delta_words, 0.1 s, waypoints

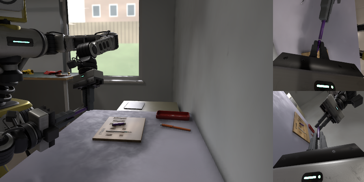R -210 193 605, 51 -10 86, 16 -97 -21, 8. L -167 184 678, 8 91 -40, -81 29 51, 9. Base. Camera 334, 0 19 98, 100 0 0

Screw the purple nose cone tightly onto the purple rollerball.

R near 1 tipright 1 open 11 L right 1 away 1 tipaway 0 close 8 B500500500
